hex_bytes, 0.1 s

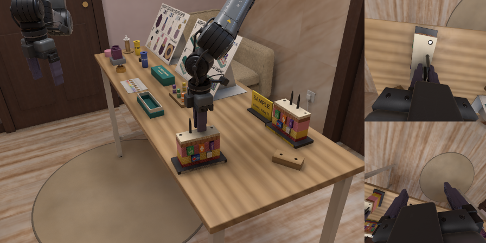R -438 372 923, 0 100 0, -85 0 53, 94. L 31 529 857, -1 100 0, -33 0 95, 17. Base. Camera 1481, -2 51 86, 100 5 0

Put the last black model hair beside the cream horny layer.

800800800800800800000800800800800800800CC8800800800
